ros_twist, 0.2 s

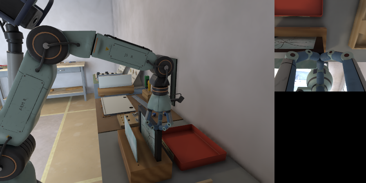R 477 -13 1035, 0 0 -100, -51 -86 0, 3, tips 0 -10 132, 7 5 132, -9 5 133. Base. Camera 239 -539 1374, 26 92 -30, 96 -28 -2

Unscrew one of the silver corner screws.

twist: {linear: {x: 0.000, y: 0.000, z: 0.000}, angular: {x: 0.02, y: 0.00, z: 2.08}}
gripper: {position: 0.000}
thumb: {thumb_x: 0.000, thumb_y: 0.000, thumb_z: 0.000}
index: {index_x: 0.000, index_y: 0.000, index_z: 0.000}
middle: {middle_x: 0.000, middle_y: 0.000, middle_z: 0.000}
cmd_vel: {linear: {x: 0.000, y: 0.000}, angular: {z: 0.00}}
